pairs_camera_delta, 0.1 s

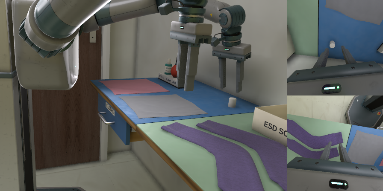R 112 -30 791, -5 96 28, -40 -28 88, 32. L 327 -34 1088, 12 89 43, -68 -24 70, 55. Base. Camera 1139, 6 -96 -27

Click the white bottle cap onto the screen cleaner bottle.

R: position x=+0 y=+0 z=+0 rotation rx=-0.2 ry=+0.1 rz=+0.0 | L: position x=+9 y=+17 z=-2 rotation rx=-0.1 ry=-0.6 rz=-0.6
